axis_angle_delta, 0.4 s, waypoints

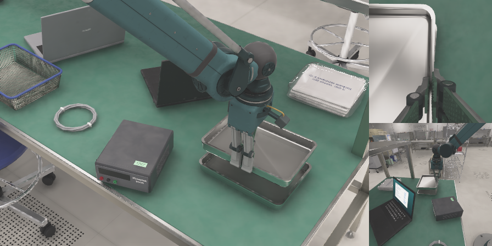R 346 -779 114, -1 1 -100, -74 67 1, 3. Camera -558 -482 1004, 76 -12 -63, -13 -99 2

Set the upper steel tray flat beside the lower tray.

position: 10.6 -9.9 0.5; rotation: -0.55 -0.33 -0.77 1.9; gripper: 0.0
